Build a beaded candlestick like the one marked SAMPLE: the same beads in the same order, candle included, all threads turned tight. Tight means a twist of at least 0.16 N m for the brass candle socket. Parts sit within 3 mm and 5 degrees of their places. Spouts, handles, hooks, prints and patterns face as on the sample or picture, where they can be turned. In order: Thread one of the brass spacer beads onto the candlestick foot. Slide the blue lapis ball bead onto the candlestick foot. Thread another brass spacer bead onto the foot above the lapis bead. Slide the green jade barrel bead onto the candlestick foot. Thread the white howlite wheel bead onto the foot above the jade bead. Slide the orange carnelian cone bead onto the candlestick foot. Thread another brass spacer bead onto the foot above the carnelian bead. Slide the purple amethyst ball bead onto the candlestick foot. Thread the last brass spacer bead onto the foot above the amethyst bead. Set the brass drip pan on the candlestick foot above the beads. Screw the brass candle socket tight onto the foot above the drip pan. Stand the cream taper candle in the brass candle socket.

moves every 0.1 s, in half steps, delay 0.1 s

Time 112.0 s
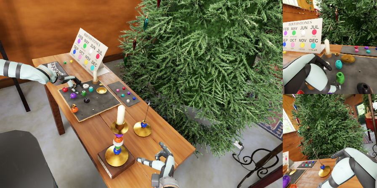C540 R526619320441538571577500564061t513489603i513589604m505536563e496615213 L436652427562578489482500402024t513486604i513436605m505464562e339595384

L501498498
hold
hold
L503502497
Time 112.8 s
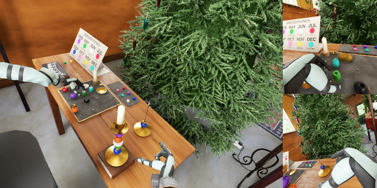C540 R526619320441538571577500564061t513489603i513589604m505536563e496615213 L440656426562578489482500402023t513485604i513436605m505464562e342599383

L508510497t500495500
L503502497t500495500i500504500
L501498498t500496500i500504500
Lt500496500i500504500
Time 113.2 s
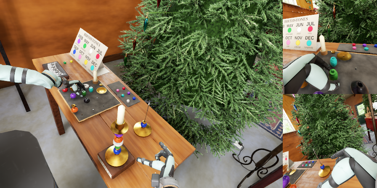C540 R526619320441538571577500564061t513489603i513589604m505536563e496615213 L441657426562578489482500402015t513479604i513441605m505464562e344601383

Lt500496500i500504500
Lt500496500i500505500
Lt500501500i500503500
Lt500497499i500504499
Lt500492498i501507498m500500497
L498494499
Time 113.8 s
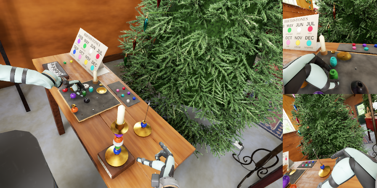C540 R526619320441538571577500564061t513489603i513589604m505536563e496615213 L441657426562578489482500402011t513477604i513445605m505464562e344601383

L498486499t501491498i501507498
L502476496m500500497e495482511
L510464491498502499500e497478516
L524454484499504497500m500500497e504484517
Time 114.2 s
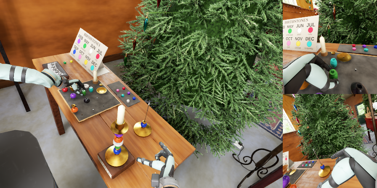C540 R526619320441538571577500564061t513489603i513589604m505536563e496615213 L441654426562578489482500402010t513476604i513445605m505463558e343598385

L546452474501506498500
L565456460500510500500m500500497
L575456456500510500500
L578456455500510500500
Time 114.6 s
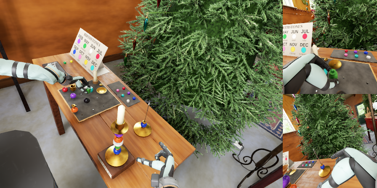C540 R526619320441538571577500564061t513489603i513589604m505536563e496615213 L453645419562577485477500403010t513476604i513445605m505463555e350599388

L579454453500510500500m500499498
L577454452500510500500e564510518
L576454454500510500500
L576456454500510500500
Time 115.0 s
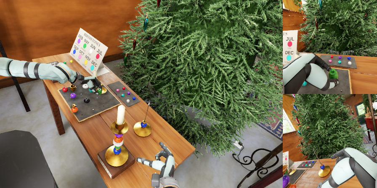C540 R526619320441538571577500564061t513489603i513589604m505536563e496615213 L468637411561577481471500404010t513476604i513445605m505463553e360602391

L579456453500512500500
L578454455500510500500
L576456454501510498500e579500508
L576456454501510498500
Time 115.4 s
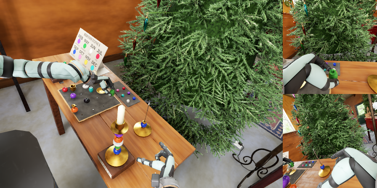C540 R526619320441538571577500564061t513489603i513589604m505536563e496615213 L488627399559577476462500407010t513476604i513445605m505462553e381604394

L576454454498510499500
L576454454498510499500
L575456456500510500500
L573456457501510498500
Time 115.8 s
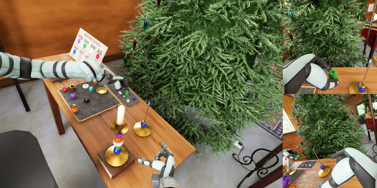C540 R526619320441538571577500564061t513489603i513589604m505536563e496615213 L505618389557577471455500410010t513476604i513445605m505462553e400602393

L565460460501508498500e573478492
L553466466500508500500
L535476478
L520484489
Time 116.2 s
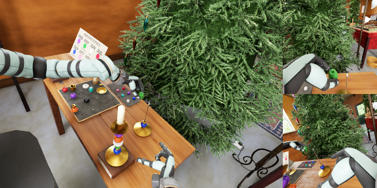C540 R527619320441538571577500564061t513489603i513589604m505536563e496615212 L519610381554578468450500414010t513476604i513445605m505462553e414598391

L507492494
L499494497501502498500
hold
hold
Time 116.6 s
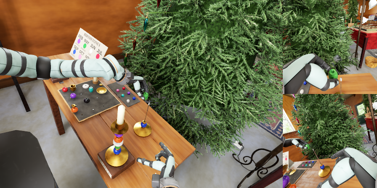C540 R527619320441538571577500564061t513489603i513589604m505536563e496615212 L521609380555577468449500414010t513476604i513445605m505462553e415597390

hold
hold
L495498502
hold
hold
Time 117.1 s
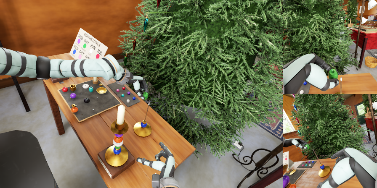C540 R527619320441538571577500564061t513489603i513589604m505536563e496615212 L521609380555577468449500414010t513476604i513445605m505462553e415598391

hold
L501498498
L507498494
L515500489497498501500
L521500485
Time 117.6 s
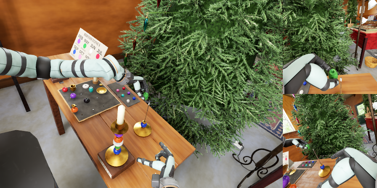C540 R527619320441538571577500564061t513489603i513589604m505536563e496615212 L522609379555577468449500414010t513476604i513445605m505462553e417598389

L519500486
L510500491
L502500496500500500500
L498504499
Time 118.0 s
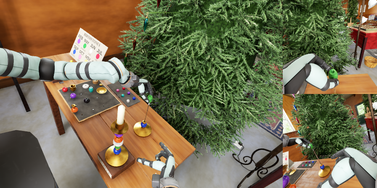C540 R527619320441538571577500564061t513489603i513589604m505536563e496615212 L526610377554577467450499414010t513476604i513445605m505462553e420597388

L496506500
L496506500
L498506499
L498506499
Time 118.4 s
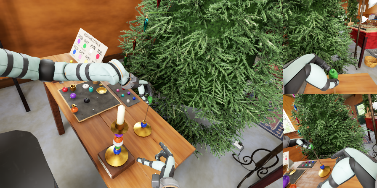C540 R527619320441538571577500564061t513489603i513589604m505536563e496615212 L526612377554577467450499414010t513476604i513445605m505462553e419598387

hold
hold
L496498498
hold
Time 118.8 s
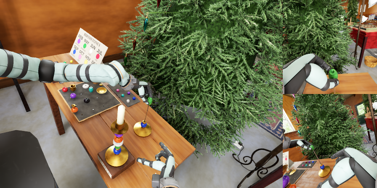C540 R527619320441538571577500564061t513489603i513589604m505536563e496615212 L526613377554577467450499414010t513476604i513445605m505462553e419599387

L497498501
L497506501
L496516498
L496534498
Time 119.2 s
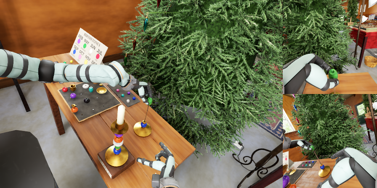C540 R527619320441538571577500564061t513489603i513589604m505536563e496615212 L526615377554577467450499414010t513476604i513445605m505462553e419599386

L497552501
L497564501e491516490
L496570500e492516488
L496570500e494518484
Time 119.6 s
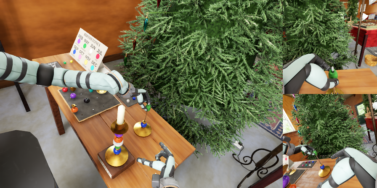C540 R527619320441538571577500564061t513489603i513589604m505536563e496615212 L526627377554577467450499414010t513476604i513445605m505462553e417603384

L496566500e496518483
L496550500e499514487
L497532501t501494499i501506499
L496518500t500498500i500502500
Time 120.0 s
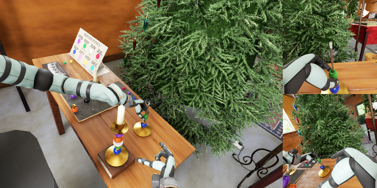C540 R527619320441538571577500564061t513489603i513589604m505536563e496615212 L526641377554577467450499414010t513476604i513445605m505462553e416606381

L496510500t500501500i500499500
Lt500501500i500499500
L498498499t500502500i500498500
Lt500502500i500498500
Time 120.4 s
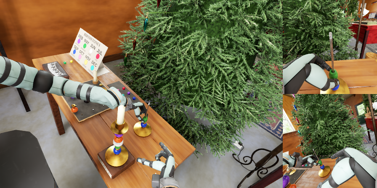C540 R527619320441538571577500564061t513489603i513589604m505536563e496615212 L526643377554577467450499414012t513477605i513443606m505462553e416607380

Lt500506500i500495500m500500501
Lt500507500i500494500m500501505
Lm500500505
Lm500500505
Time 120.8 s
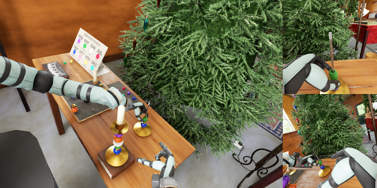C540 R527619320441538571577500564061t513489603i513589604m505536563e496615212 L526643377554577467450499414020t513483605i513437606m505463556e416607380

Lm500500505
L496496500t500502500i500499500
L487492505t500507500i500494500m500500503
L477488512
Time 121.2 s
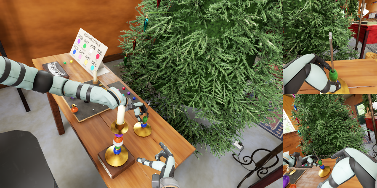C540 R527619320441538571577500564061t513489603i513589604m505536563e496615212 L525643377554577467450499414024t513486605i513436606m505463561e415607381

L459484526500498500500
L440482540500496500500
L424484552500494500500e429496539
L415488562500492500500e420492540
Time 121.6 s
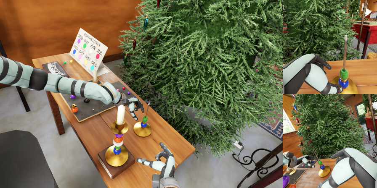C540 R527619320441538571577500564061t513489603i513589604m505536563e496615212 L516640384555577468451499413032t513491605i513430606m505463562e403607387

L412492565498492499500e417490532
L412492565499490497500e415486527
L414492565501490498500
L414496564500490500500
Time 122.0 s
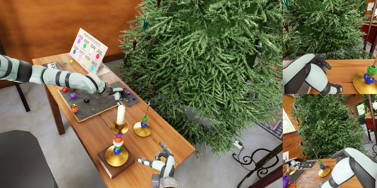C540 R526619320441538571577500564061t513489603i513589604m505536563e496615213 L497638398558577472458499409032t513491605i513430606m505463562e384604393

L414498564500490500500
L414502565501490498500
L414508564501490498500e426468510
L414514564500490500500e431466508
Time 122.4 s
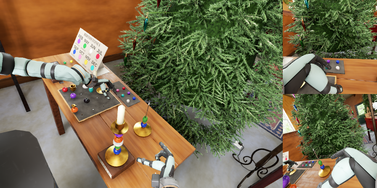C540 R526619320441538571577500564061t513489603i513589604m505536563e496615213 L478639413560576477465499406032t513491605i513430606m505463562e367599396

L415518562500490500500
L415522562500490500500
L417526563500490500500
L418528561501490498500
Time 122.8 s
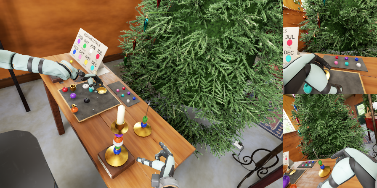C540 R526619320441538571577500564061t513489603i513589604m505536563e496615213 L459644427562576481472499404032t513491605i513430606m505463562e354593395

L418530561501490498500
L419530559500490500500
L427526554500492500500
L439522546500492500500
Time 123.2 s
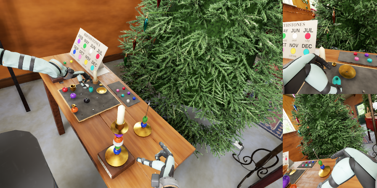C540 R526619320441538571577500564061t513489603i513589604m505536563e496615213 L442651441564575485479499402032t513491605i513430606m505463562e347589394

L456514531
L473506517502496501500
L487500505
L496498500
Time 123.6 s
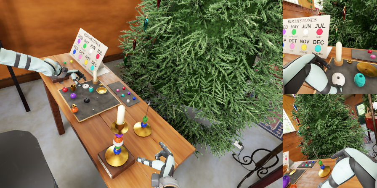C540 R526619321441538571577500564061t513489603i513589604m505536563e496615213 L433654447564576488482500402032t513491605i513430606m505463562e346588393

hold
hold
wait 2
L502496496
L502494494
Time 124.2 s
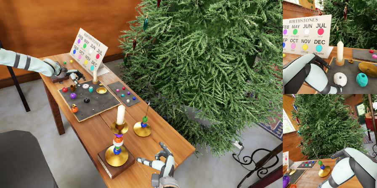C540 R526619321441538571577500564061t513489603i513589604m505536563e496615213 L433654447564576488482500402032t513491605i513430606m505463562e346588393

hold
L499496497
hold
hold
L505504498
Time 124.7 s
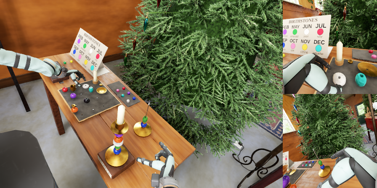C540 R526619321441538571577500564061t513489603i513589604m505536563e496615213 L434654447564576488482500402032t513491605i513430606m505463562e346588393

L510510496
L515514495501500498500
L515516495t500496500i500502500
L513514495t500494500i500504500
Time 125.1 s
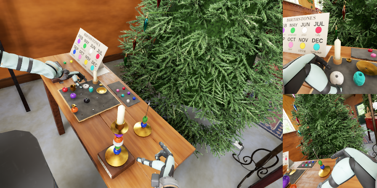C540 R526619321441538571577500564061t513489603i513589604m505536563e496615213 L437658446565575488482500402032t513491605i513431606m505463562e349593392

L509510495
Lt500495500i500505500
L501498498t499496500i500505500
Lt499496500i500506500
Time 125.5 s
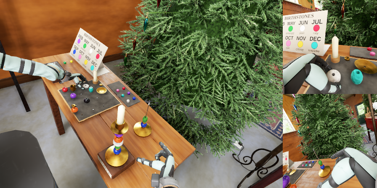C540 R526619320441538571577500564061t513489603i513589604m505536563e496615213 L438659446565575488482500402023t513485605i513436606m505463562e350594392

Lt499496500i500506500
Lt499499499i500502499
Lt500495499i501506499m500500499
Lt500491498i501509498m500500497
hold
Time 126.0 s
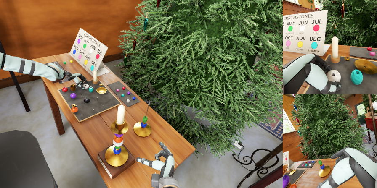C540 R526619320441538571577500564061t513489603i513589604m505536563e496615213 L438659446565575488482500402021t514485604i513438605m505463562e350594392

L499496497m500500497
L499486497500502500500t499494499i500505499m500500497
L502474496t500496500i500504500
L514460488m500500498e494478508
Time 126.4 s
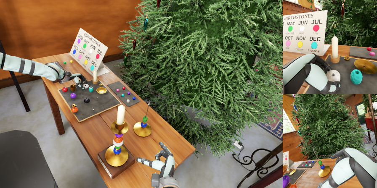C540 R526619321441538571577500564061t513489603i513589604m505536563e496615213 L438658446565575488482500402020t513484604i513439605m505463558e349593393

L529452473500502500500
L549452456500504500500
L568456442500504500500
L577456437500504500500
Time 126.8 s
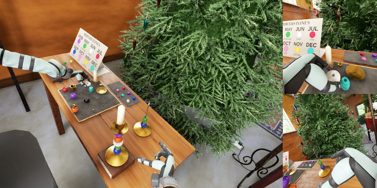C540 R526619320441538571577500564061t513489603i513589604m505536563e496615213 L447649439564575487480500402021t513484605i513438606m505463556e351592393

L577456435500506500500t500494499i500506499
L577454435501506498500t500493499i500507498e541520506
L576456434499506497500t501492499i501508498m500500499e547520507
L576456434m500500498e554522506
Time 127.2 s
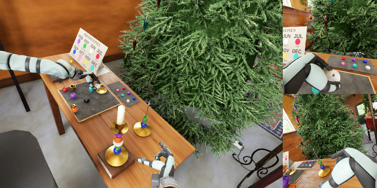C540 R526619320441538571577500564061t513489603i513589604m505536563e496615213 L464640425564575485476500403020t513484605i512439605m505463556e359598394

L576456434500506500500t501491499m500500498
L576456434500506500500t500493499i501506499m500499498
L576456434500504500500t499496499i500504500
L574458438500504500500t499502501i499497502m500501508
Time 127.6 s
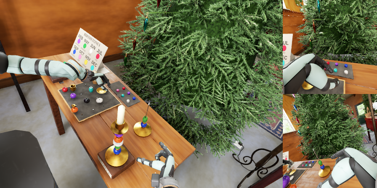C540 R526619320441538571577500564061t513489603i513589604m505536563e496615213 L481631411563575482473500404009t514476604i514447604m505462554e374603394

L545472460500504500500t499499501i499500501
Li500502501
Lt500496500i500505500
L496496500t500495500i500505500
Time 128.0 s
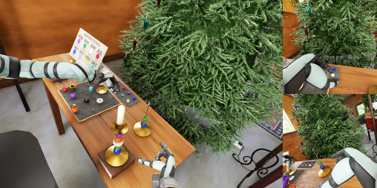C540 R527619320441538571577500564061t513489603i513589604m505536563e496615212 L489626404563575481471500404007t513475604i513447606m506464562e380604394

Li501506500
Lt500496500i501506500
Lt500496500i501506500
Lt500496500i501505499
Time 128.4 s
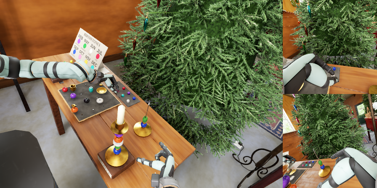C540 R526619320441538571577500564061t513489603i513589604m505536563e496615213 L489626404563575481471500404000t513470604i514454606m506464562e381604394

L496500500t500503500i499496500
L490506504t500510500i499487500
L481514509t500515500i499482500
L467526516500502500500t500518500i499481500
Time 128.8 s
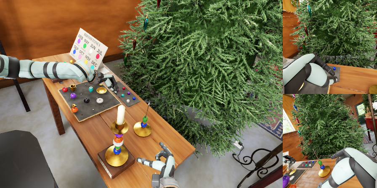C540 R526619320441538571577500564061t513489603i513589604m505536563e496615213 L488628405563575481471500404006t513474605i513448606m506464562e378604393

L453540524500504500500t500515500i500485500
L442552530500504500500i500491500
L433560535502504501500
L431562536502504501500
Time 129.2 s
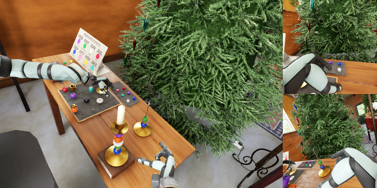C540 R526619320441538571577500564061t513489603i513589604m505536563e496615213 L477638410562576479468500405031t513490605i513431606m506464562e366603392

L433560535500504500500e451482499
L442552530500504500500
L453542524
L469526517499502502500
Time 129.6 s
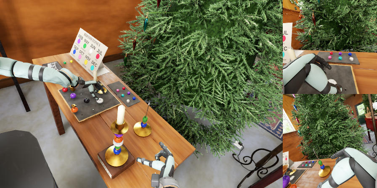C540 R526619320441538571577500564061t513489603i513589604m505536563e496615213 L464651418561576478466500406032t513491605i513431606m506464562e358600391

L481514509
hold
hold
L504504495
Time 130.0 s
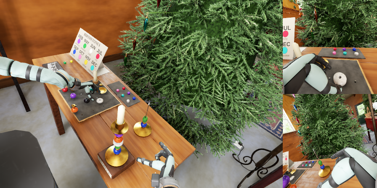C540 R526619320441538571577500564061t513489603i513589604m505536563e496615213 L460654420561576477465500406032t513491605i513431606m506464562e357599392

L512510492
L517514492
L517516492t500496500i500502500
L512514492t500494500i500504500
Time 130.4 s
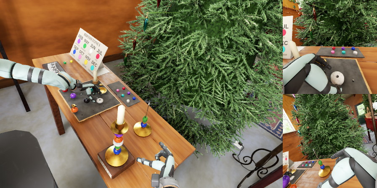C540 R526619320441538571577500564061t513489603i513589604m505536563e496615213 L463657418561576477465500406032t513491605i513431606m506464562e360603390

L509508495
L503504497t500495500i500505500
Lt500496500i500505500
Lt500496500i500506500
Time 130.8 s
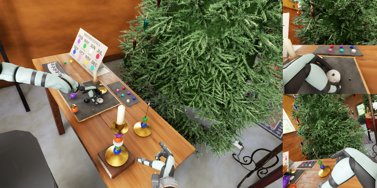C540 R526619320441538571577500564061t513489603i513589604m505536563e496615213 L465659418561576477465499406024t513485605i513435606m506464562e361604389

Lt499496500i499506500
Lt499495500i499506500
Lt500497499i500504499
Lt501493499i501508498m500500498
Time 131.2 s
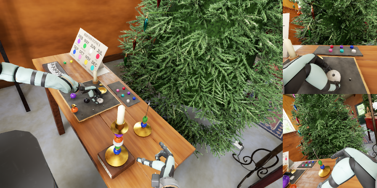C540 R526619320441538571577500564061t513489603i513589604m505536563e496615213 L465659418561576477465500406019t513483605i513439606m506464562e361604389

Lt500492498i501509497m500500497
L499496497t500491498i501510498
L499488497t500492499i501508499m500500497
L501476498t500495499i501505499
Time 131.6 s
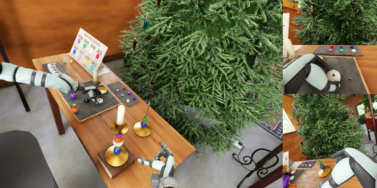C540 R526619320441538571577500564061t513489603i513589604m505536563e496615213 L465658418561576477465500406018t513483604i513440605m506464559e361604390

L509462493i500505499m500500497
L522450483
L539446469m500500499
L555444456
